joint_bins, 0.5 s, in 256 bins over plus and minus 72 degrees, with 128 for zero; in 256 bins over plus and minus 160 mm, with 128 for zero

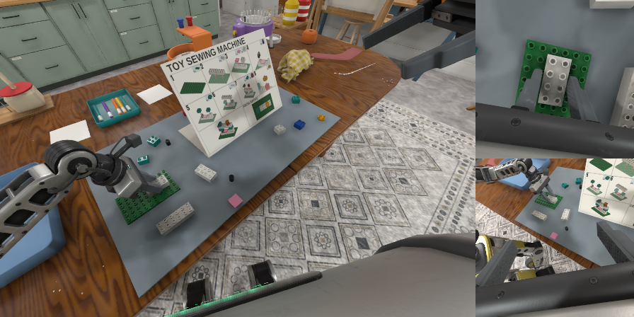R joints 70 102 -47 114 -30 76 -49, 325 -292 383, 23 80 -55, 94 -33 -9, 110. L joints 28 46 -41 113 -120 78 -16, 417 157 39, 19 -36 -91, -88 -47 0, 35. Torso joints 378. Base. Head -14 52. Camera 113 -18 484, 60 -15 -79, -24 -97 0

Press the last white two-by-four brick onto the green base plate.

128 128 128 128 128 128 128 255 132 130 130 132 132 133 131 103 128 128 128 128 128 128
